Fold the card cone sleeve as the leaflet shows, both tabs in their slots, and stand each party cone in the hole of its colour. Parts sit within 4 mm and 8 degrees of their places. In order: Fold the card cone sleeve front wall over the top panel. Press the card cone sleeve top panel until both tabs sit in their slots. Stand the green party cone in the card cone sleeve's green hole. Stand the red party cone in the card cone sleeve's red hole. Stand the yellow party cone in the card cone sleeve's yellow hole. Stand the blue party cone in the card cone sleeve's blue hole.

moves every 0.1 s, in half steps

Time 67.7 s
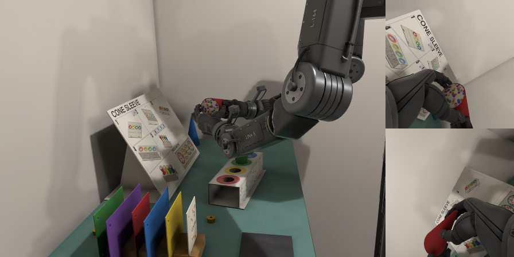C515 R521550519449472419415504552020t513523604i520556605m505556605r492535547l482535543e627528531 L513550501522472593597497476060t512498605i520424606m505426605r492466555l482467550e556524400

L502498502t500498500i500504500m500505500
L502498502t500495500i500504500m500505500
L503498504t500495500i500504500m500505500
Li500504500m500505500
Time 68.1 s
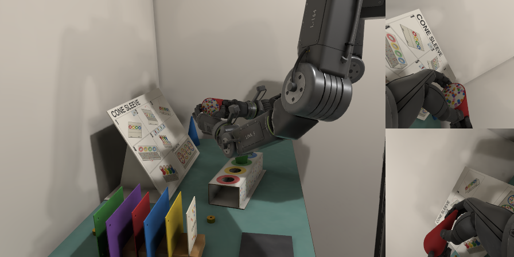C515 R521550519449472419415504552020t513523604i520556605m505556605r492535547l482535543e627528531 L513550501522472593597497476052t513494605i520428606m505430605r492466556l482467550e556525401

L505500503t500501500i500499500m500501500
Rt500508498i500495499m500496499r500501500 Lt500496500i500501500m500502500r500500499l500500499
R502498500t500503500i500498500m500499500 Lt500490500i499503500m500504499r500500498l500500498
R503498504t500499500i500501500m500501500r500499500 L502498500498498500500t501487500i499506500m500506499r500500497l501500498
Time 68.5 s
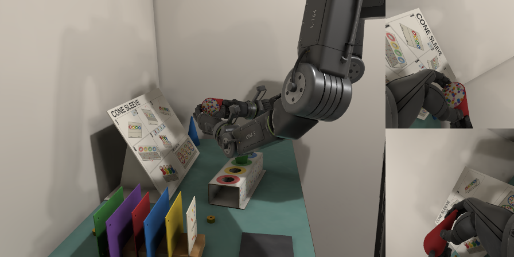C515 R521550519449472419415504552022t513523604i520557606m505557605r492536547l482535543e627528531 L513550502522472593597497476050t513492605i520428606m505431605r492466554l482467549e556525401

R509498515504500499500t500499500m500501500r500499500 L503496493494498501500l501500498
R514498530507502497500t500498500i500502500m500502500 L503494483487498505500t501488499i500507500m500507499r500500498l501499498
R521498549513502495500t500497500i500503500m500503500 L505494471477498506500r500500498
R526500560519502492500t500493500i500507500m500507500r500500503l500500501 L507492460469498510500t500488499r500500498l500500498
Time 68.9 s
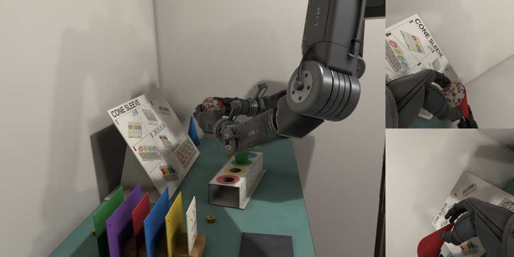C515 R523550525448478418415503553026t513520604i520559606m505559605r492535547l482535543e629526534 L514550499521483596597497478048t513492605i520429606m505432605r492466552l483466547e557524396

R525500556527504491500t500491500i500508500m500508500r500499503l501498505 L508488456465498511500r500500498l500500498
R522504543535506489500r500499506l500499504 L508486454464498513500
R516504530539508489500l500499502 L508486454462498513500r500500498l500500498
R512506522541508488500l500499502 L507488452462498513500
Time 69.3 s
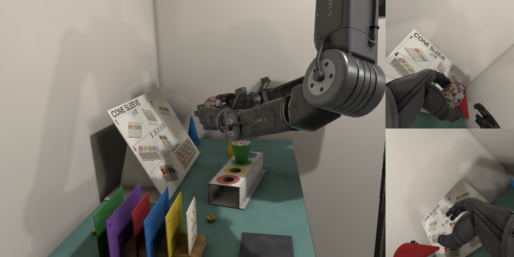C515 R527551533444500417417497556041t513512604i520566606m505567605r492534553l482533547e635523542 L515548490521507598598499479048t512492605i520429606m505432605r492466550l482466545e561519385

R512506520540508486500r500500503l501499503 L508488454461496511500
R512506518540510486500l500500501 L510488453461496511500r500499498l500499499
R514506518541510488500l500500501 L510488455461496511500
R513506516541510488500l500500501e526482519 L510490457462498513500
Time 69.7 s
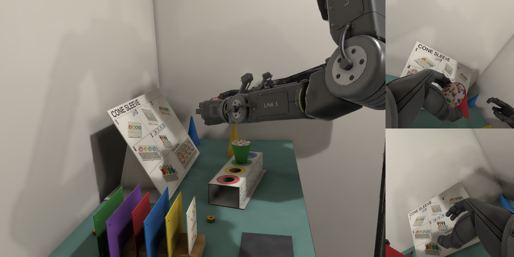C515 R528553537440525424420489559042t513512604i520566606m505567605r492534555l482533549e640519547 L516547482517533593598502482048t512492605i520429606m505432605r492466548l482466543e566514376

R511506516541508488500 L511490461462498513500
R511508514541508488500 L511490463464498513500
R509508517541508488500 L512490467463496511500t501488499r499499499l500499499e523482479
R509508517541510488500 L512492469461496511500e519484482
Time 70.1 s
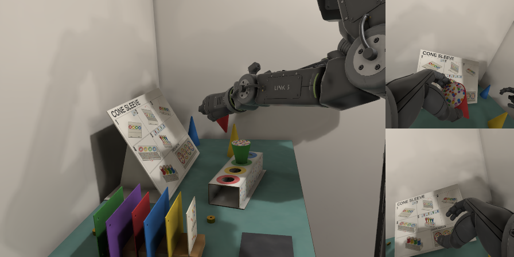C515 R530556540439548437422480559042t513512604i520566606m505567605r492534556l482533550e644515552 L518546475512555583598505482048t512492605i520429606m505432605r492465547l482465543e571511371

R509506517541510488500 L514492469461496511500e518488486
R509506515542510486500 L514490469461498511500e519490490
R511508514542508486500 L515490471462498513500e517492493
R511508516540508486500 L513492471462498513500
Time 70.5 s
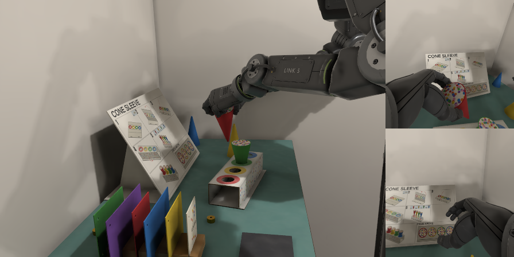C515 R532558544441567456424471558042t513512604i520566606m505567605r492534556l482533550e643508564 L520546469505574567598509482048t513492605i520429606m505432605r491465547l482465542e575509369

R511510516541508488500 L513496471461498511500
R511510516541510488500 L513504473461496511500
R512518518541510488500 L512526479461496511500
R514528522536508487500 L508550488461496511500
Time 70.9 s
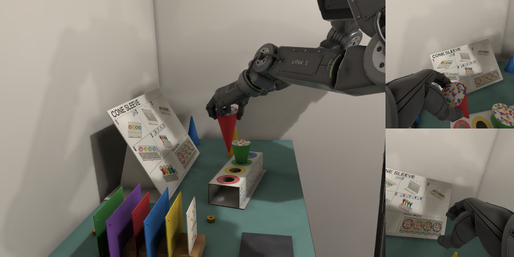C515 R534561548445580478424463554042t513512604i520566606m505567605r492534556l482533550e640504568 L521548464498588547598512482048t513492605i520429606m505432605r491465547l482465542e578509370

R516542530532506488500e492506500 L506570497463498511500
R517552535529506491500e495510493 L504576501469498510500
R516548532521504494500 L503562504481500506500
R512536522515504495500 L502540502490500502500
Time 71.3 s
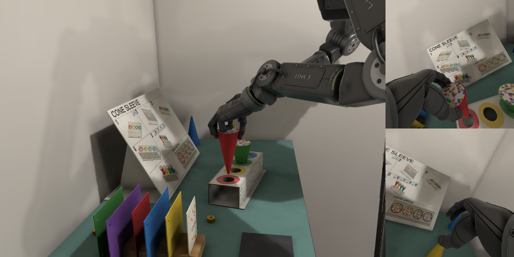C515 R537570554449586493424458550042t513512604i520566606m505567605r492534556l482533550e639506567 L522561464493595531597514481048t513492605i520429606m505432605r491465547l482465542e581515377

R508522511 L502520498496500501500
R505510503
R502502500502500500500
L500500500
